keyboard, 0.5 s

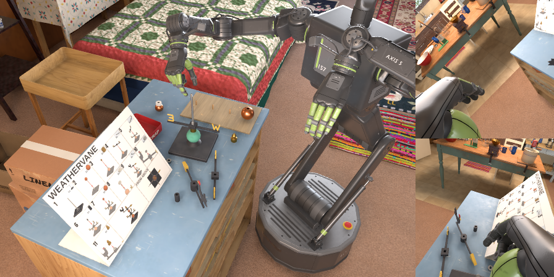R -69 767 1062, 38 90 -20, -44 -2 -90, 35, tips 15 12 124, 15 81 125, 6 43 74, -10 40 66, -22 39 60. L 298 669 777, 0 100 0, 59 0 81, 96, tips 15 12 123, 21 -106 124, 4 -106 125, -13 -107 122, -28 -104 102. Base. Camera 1059, -1 69 72, 100 1 0

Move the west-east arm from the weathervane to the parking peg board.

R> a8 f74 w13 q6
